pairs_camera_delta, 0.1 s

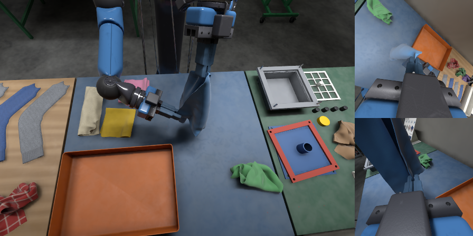R -1 -11 531, 90 37 24, -25 88 -39, 5. L 61 -113 382, -8 84 53, -85 23 -48, 3. Base. Camera 704, 6 -39 -92

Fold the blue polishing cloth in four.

R: position x=+0 y=+1 z=+0 grip=-5 | L: position x=+0 y=+0 z=+0 grip=+2 | base forward=+0 left=+0 turn_left=+0.0
